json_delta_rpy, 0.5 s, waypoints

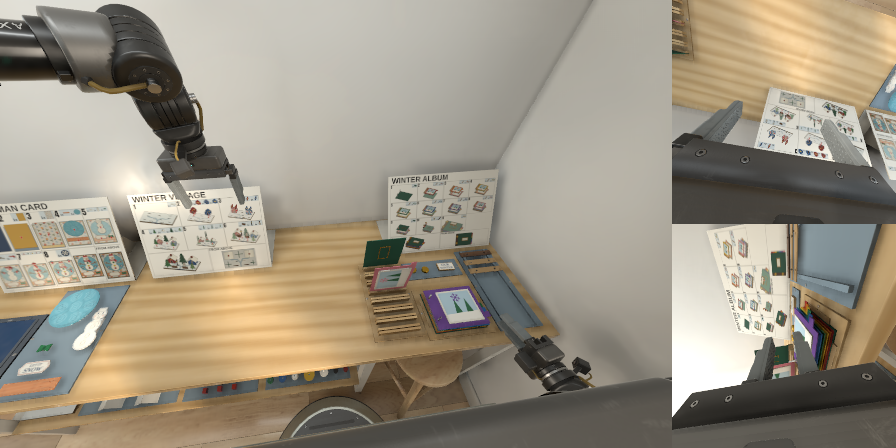R 304 -501 84, 98 10 -20, -18 -18 -97, 27. L 562 219 380, 0 0 -100, 0 100 0, 110. Base. Camera 129 -11 714, 69 -9 -72, -13 -99 0

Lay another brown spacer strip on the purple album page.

{"right": {"position": {"x": 68.4, "y": -31.6, "z": 5.8}, "rotation": {"roll": -7.9, "pitch": 28.8, "yaw": -12.0}}, "left": {"position": {"x": 1.0, "y": 0.7, "z": -0.7}}, "base": {"forward": -0.1, "left": -0.2, "turn_left": 0.0}}
